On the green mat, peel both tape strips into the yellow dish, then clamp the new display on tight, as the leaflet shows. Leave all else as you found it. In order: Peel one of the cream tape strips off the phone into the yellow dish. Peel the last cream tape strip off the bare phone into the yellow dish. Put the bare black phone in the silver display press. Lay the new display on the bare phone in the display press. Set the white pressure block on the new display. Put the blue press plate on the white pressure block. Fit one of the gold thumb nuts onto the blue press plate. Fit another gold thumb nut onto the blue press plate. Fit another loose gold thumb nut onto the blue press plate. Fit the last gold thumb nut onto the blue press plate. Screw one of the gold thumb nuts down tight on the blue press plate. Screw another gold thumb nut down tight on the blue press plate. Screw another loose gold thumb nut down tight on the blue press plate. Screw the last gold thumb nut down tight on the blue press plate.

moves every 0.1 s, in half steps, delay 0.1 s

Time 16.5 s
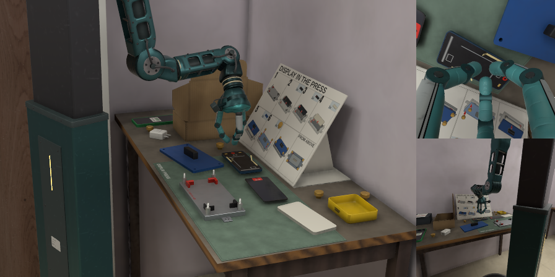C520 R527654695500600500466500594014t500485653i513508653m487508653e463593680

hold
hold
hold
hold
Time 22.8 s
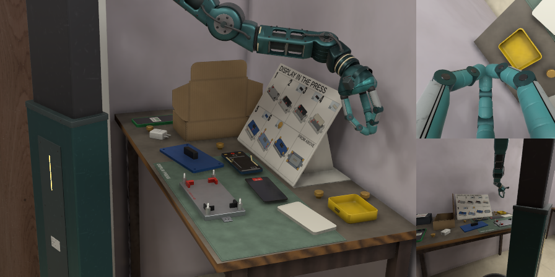C520 R608618617529590467447544573000t500492652i507504652m493504653e518560661

hold
R500504500
R500512500e502510499
R500524500e502524499
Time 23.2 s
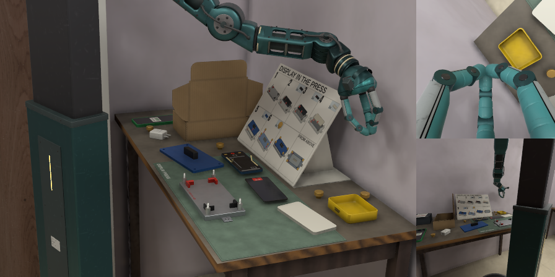C520 R608619617529590467447544573000t500492652i507504652m493504653e518561661

R500536500e500536500
R500546500e503538501
R502552499e504536500
R500550500e504538500
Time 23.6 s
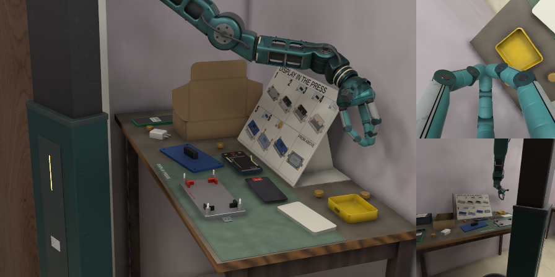C520 R608627617529590467447544573000t500492652i507504652m493504653e518566661

R501540502e502540499
R501540502e500540500
R500542500e500542500
R500542500e500544500
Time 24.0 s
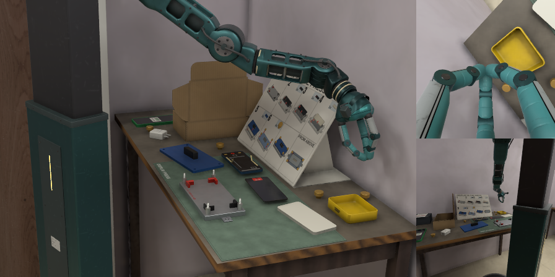C520 R608636617529590467447544573000t500492652i507504652m493504653e519575661

R500542500e500544500
R500544500e500542500
R500542500e500542500
R500538500e500542500
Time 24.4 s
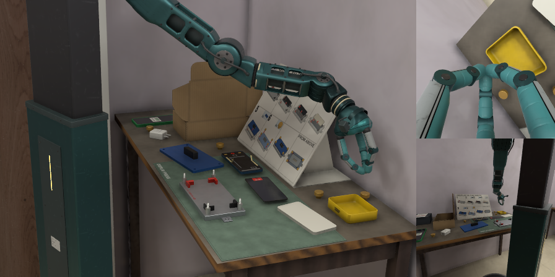C520 R608647617529590467447544573000t500492652i507504652m493504653e519586661

R500538500e498544501
R500542500e500544500
R500544500e500544500
R500542500e500544500
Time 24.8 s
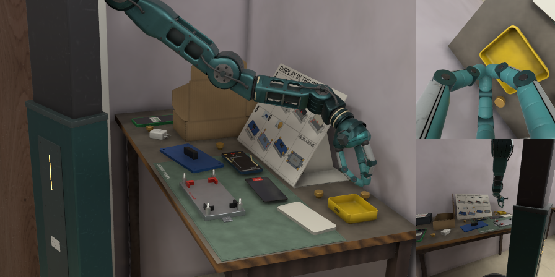C520 R608655617529590467447544573000t500492652i507504652m493504653e519595661

R500532500e496548502
R500520500e496538500
hold
hold
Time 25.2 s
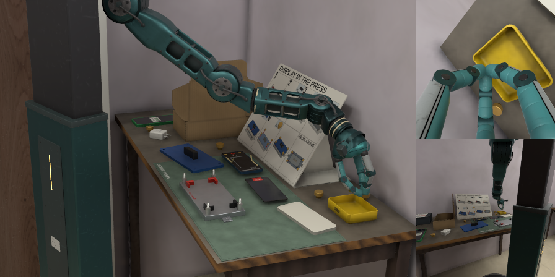C520 R608660617529590467447544573000t500492652i507504652m493504653e518602661

R498500501
hold
hold
R500514500
R500524500
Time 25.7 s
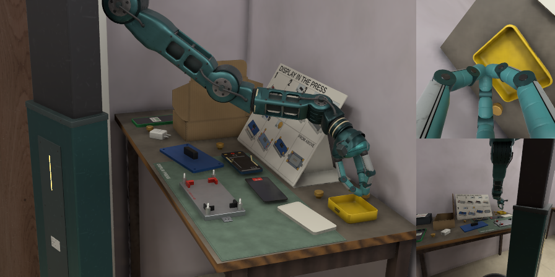C520 R608660617529590467447544573000t500492652i507504652m493504653e519602661

R500526500
R500522500
R498514501
R500504500
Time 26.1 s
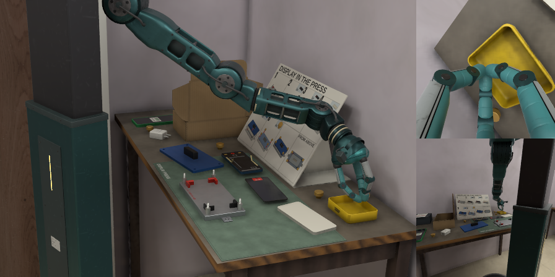C520 R608665617529590467447544573000t500492652i507504652m493504653e521599660

hold
hold
hold
R500498500t500500499i498499498m502499498
Rt500495500i504502500m496502499
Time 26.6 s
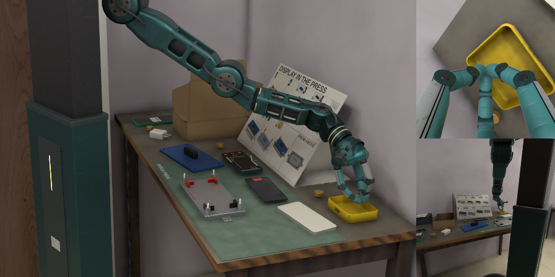C520 R608665617529590467447544573000t500492652i507504652m493504653e521598660

R498498501t500491500i508504500m493504500
R498498501m493504500
R500498500
hold
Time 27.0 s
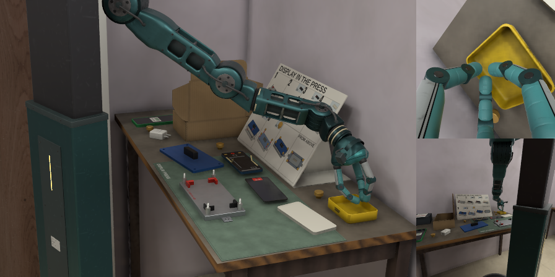C520 R608665617529590467447544573013t500484652i512507652m488507652e520599660

R500498500
hold
hold
R500478500t500502500i499499500m501499500
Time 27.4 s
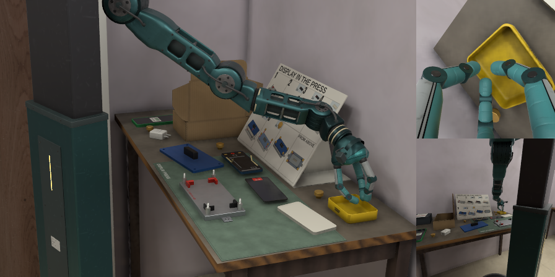C520 R608665617529590467447544573017t500483652i515508652m485508652e520600660

R498456501t500503499i495497498m505497498
R485442515503494505500t500501500i499499500m501499500
R470440529507488512500t500504499i495497498m505497498
R451450553506482515500t500499501i501501501m499501501
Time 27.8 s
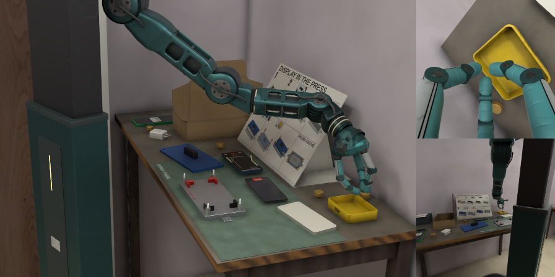C520 R606656619528591469444541572012t500485652i512507652m488507651e514607662

R434462571505478518500t500499501
R423478586505476518500
R421484589506476515500
R418490593505478513500
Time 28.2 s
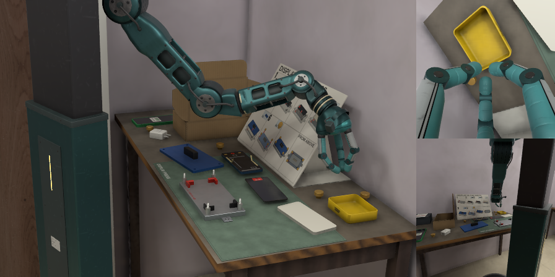C520 R592648634522595476430532563013t500485653i513507652m488507652e502619668

R419490595505478513500
R422492596506478515500
R423494597506478515500
R425494598505480513500
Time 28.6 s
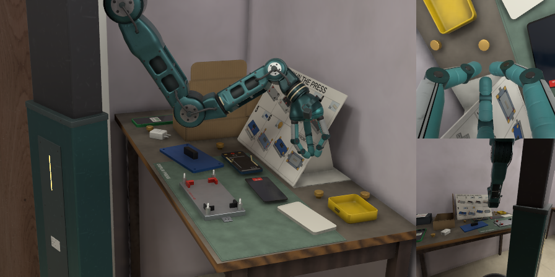C520 R575646654517597482418524552013t500484653i513507652m487507652e492626674

R426494600507480512500
R426496600507480512500
R427498602507480514500
R430500603509480513500
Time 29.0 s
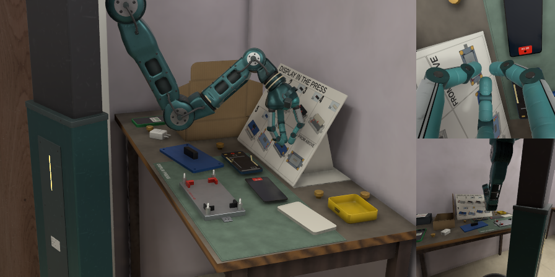C520 R559645675512599488409515539013t500485653i513507652m487507652e483630680

R432504602508478511500
R437522594509478513500
R447540584512480514500
R463548558511486512500
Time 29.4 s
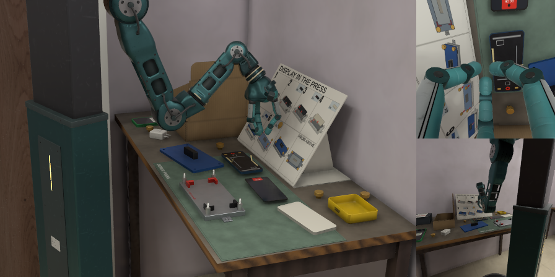C520 R547646693506600494404507526013t500484653i513507652m487507652e478631683

R483544527508492507500
R496528509505496504500
R500512500
hold
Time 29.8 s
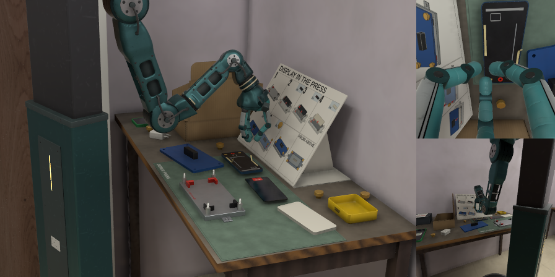C520 R542655701500600500402500519013t500484653i513507652m487507652e474633683

R500500500
hold
hold
R501520497500498500500
R501542497499496498500
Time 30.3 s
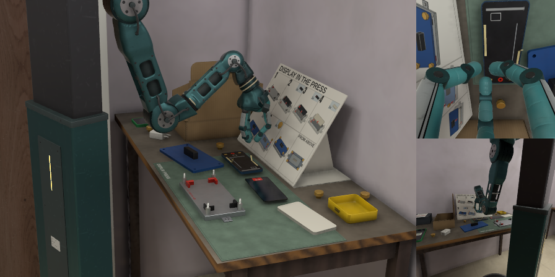C520 R542655701500600500402500519013t500484653i513507652m487507652e474633683

R498552496499496498500
R499546498
R500536500502498499500
R500526500
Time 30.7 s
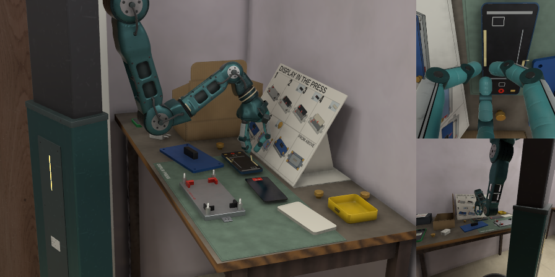C520 R542665701500600499401500516013t500484653i513507652m487507652e468634680

R500522500
R500518500
R500512500
hold
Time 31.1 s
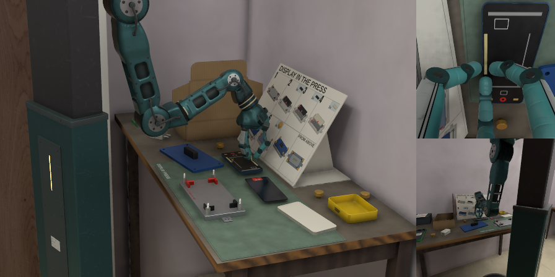C520 R542669701500600500401500516013t500484653i513507652m487507652e467634680

hold
hold
Rt500505500i496498500m504498500
hold
Rt500505500i496498500m504498500
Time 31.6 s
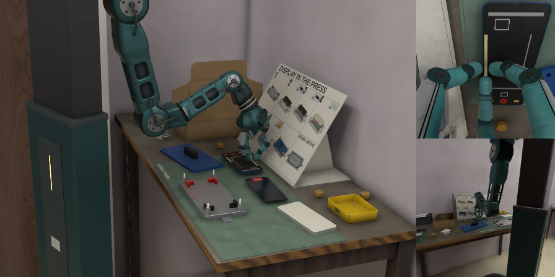C520 R542670701501600500401501516010t500487653i511507653m489507652e467635680

Rt500505500i496497500m504498500
Rt500505500i496497500m504498500
Rt500500499i499500500m504498500
Rt500503498i497498498m502499499
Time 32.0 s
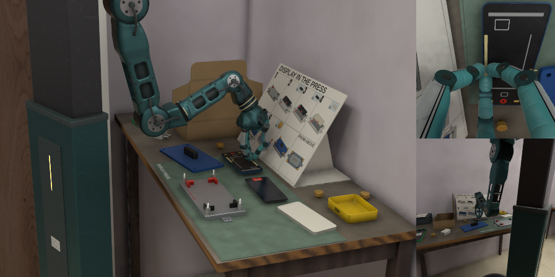C520 R542670701501600500401501516002t500491654i509505654m493504653e467635680

Rt500506496i493496495m505497496
hold
Rt500506498
Rt500504499i496497498m502499499
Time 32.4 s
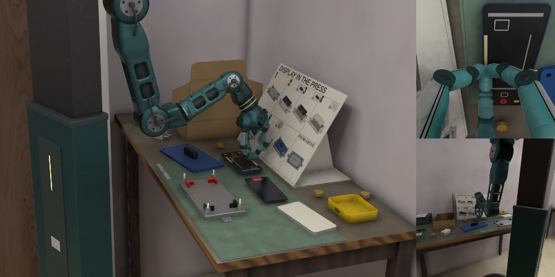C520 R542670701501600500401501516000t500491652i508504652m494504651e467635680

hold
hold
R501496497t500505497i494496497m504498498
R502490495
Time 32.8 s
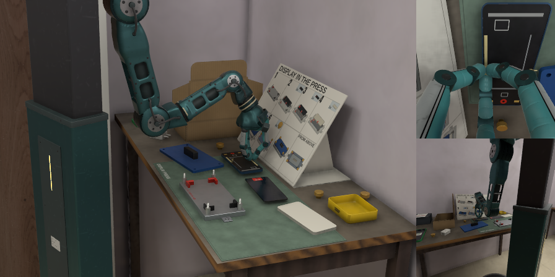C520 R542670701501600500401501516001t500491653i508505653m493504652e467635680

R502488495t500505497m505497497
R502488495t500505498i494496497
R503488494
R503488494
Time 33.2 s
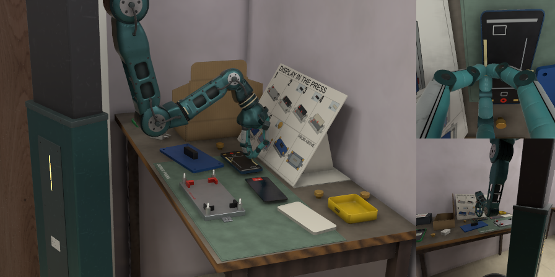C520 R542667699501600500401501516000t500492652i507504652m494504652e468634680

R503488496
R503488496
R503492496
hold
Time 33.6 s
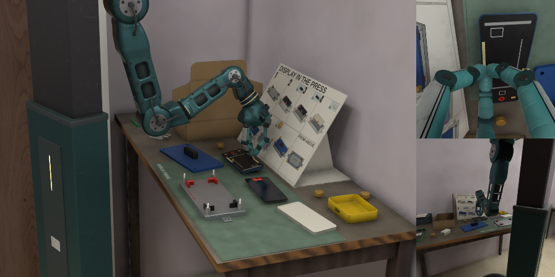C520 R543665699501600500401501516000t500492652i507504653m494504652e469634680

Ri493496496
Rt500505497m506497497
Rt500506497i491495495m507496496
R502504495
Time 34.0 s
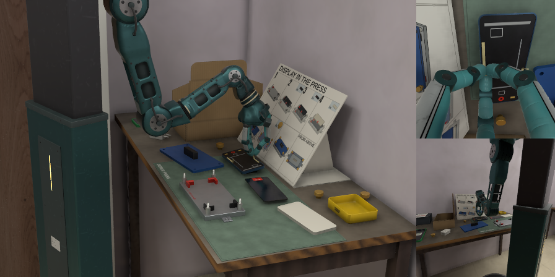C520 R543665698501600500401501516000t500493652i507504652m494504652e469634680

R503508489
R504510486
R506508486
R505506484t500505498i494496496m506497497
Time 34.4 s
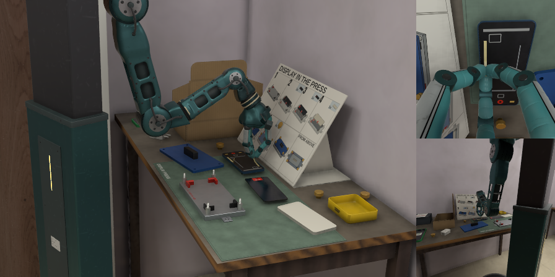C520 R544667696501600500401500516000t500493652i507504652m494504652e468634679

R507506483t500504498i495497497m505497498
R507504483
R508502485m505497497
R506500486
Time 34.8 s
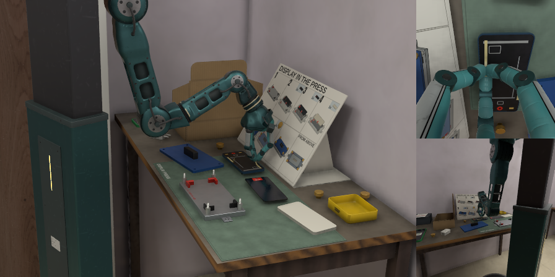C520 R545667692501600500401501516000t500493652i507504652m493504652e469634678

R505500484
R507500483
R507500483
hold
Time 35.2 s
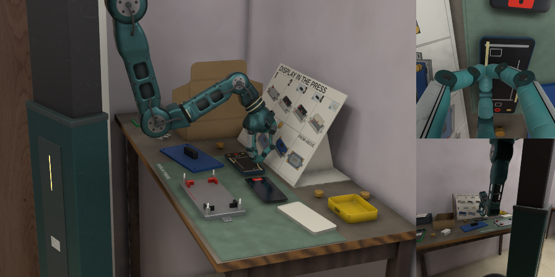C520 R546667689501600500401501516000t500493652i507504652m493504652e469634678

hold
R500500500
hold
R500498500
R500486500
